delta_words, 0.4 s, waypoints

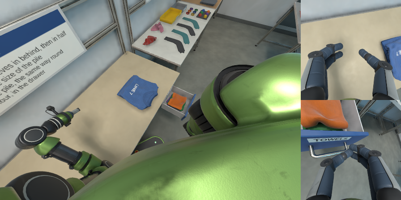R 472 903 402, -16 63 76, 57 -57 60, 0, tips 0 -3 143, 12 5 146, -12 5 145. L -481 586 203, -34 79 51, 79 -6 62, 39, tips 0 29 146, 12 -27 146, -12 -27 147. Base. Head -26 63. Camera 1694, 0 89 45, 100 0 0

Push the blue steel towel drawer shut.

R left 18 down 32 near 17 tipaway 6 ccw 16 tipright 4t500498501i500501500m500501500 L right 0 open 1t500500500i500500500m500500500 B500500500 E500500
